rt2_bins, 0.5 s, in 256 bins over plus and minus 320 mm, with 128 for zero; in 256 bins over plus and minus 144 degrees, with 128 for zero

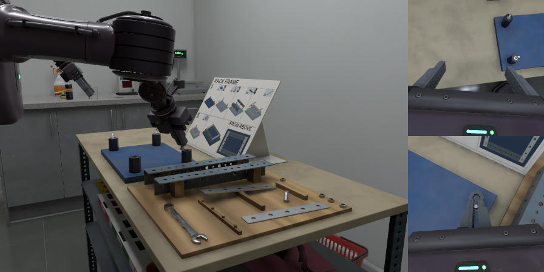R 538 -21 96, 50 33 -80, 55 -84 0, 6. L 358 433 217, 56 -11 -82, -20 -98 0, 110. Base. Camera 162 -903 309, 45 87 -20, 89 -46 -1

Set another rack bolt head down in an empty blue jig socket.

0 130 129 128 128 128 128 241 128 128 128 128 128 128 0 128 128 128
